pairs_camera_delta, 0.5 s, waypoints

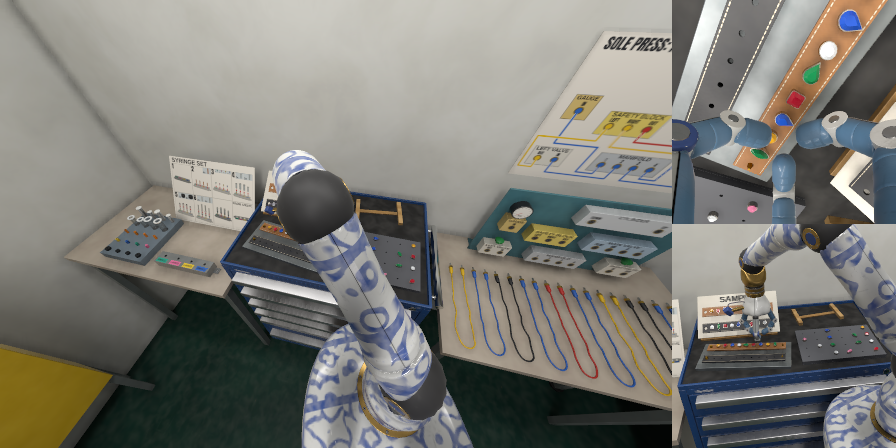R -111 26 763, -1 67 74, 35 -69 63, 21, tips 0 -19 132, 16 9 132, -16 9 132. Base. Camera 1605, 0 -67 -74

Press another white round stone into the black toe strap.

position x=+181 y=+62 z=-37 rotation rx=-0.4 ry=+0.4 rz=-0.4 grip=+1 thumb thumb_x=+0 thumb_y=+0 thumb_z=+0 index index_x=+0 index_y=+0 index_z=+0 middle middle_x=+0 middle_y=+0 middle_z=+0 | base forward=+0 left=+0 turn_left=+0.0
